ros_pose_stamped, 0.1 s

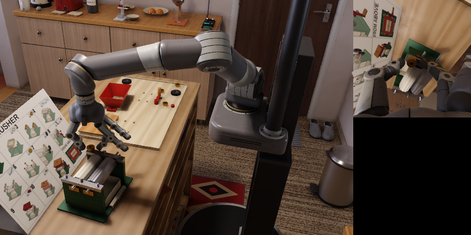R 537 357 145, 0 0 -100, -95 -32 0, 36, tips 0 -31 176, 30 124 157, 0 28 178, -30 118 163. Base. Camera 37 1229 877, 19 -82 -53, -97 -25 4
pose: {position: {x: 0.5374, y: 0.3567, z: 0.1449}, orientation: {x: -0.812, y: 0.584, z: 0.002, w: 0.001}}
gripper: {position: 0.0355}
thumb: {thumb_x: 0.0000, thumb_y: -0.0307, thumb_z: 0.1757}
index: {index_x: 0.0303, index_y: 0.1242, index_z: 0.1574}
middle: {middle_x: 0.0000, middle_y: 0.0282, middle_z: 0.1778}
ring: {ring_x: -0.0303, ring_y: 0.1181, ring_z: 0.1628}
base: {forward: 0.0000, left: 0.0000, turn_left: 0.000}

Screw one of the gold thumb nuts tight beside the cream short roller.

pose: {position: {x: 0.5375, y: 0.3565, z: 0.1450}, orientation: {x: -0.812, y: 0.584, z: 0.002, w: 0.001}}
gripper: {position: 0.0371}
thumb: {thumb_x: 0.0000, thumb_y: -0.0314, thumb_z: 0.1758}
index: {index_x: 0.0303, index_y: 0.1234, index_z: 0.1572}
middle: {middle_x: 0.0000, middle_y: 0.0282, middle_z: 0.1783}
ring: {ring_x: -0.0303, ring_y: 0.1231, ring_z: 0.1588}
base: {forward: 0.0002, left: 0.0000, turn_left: -0.001}
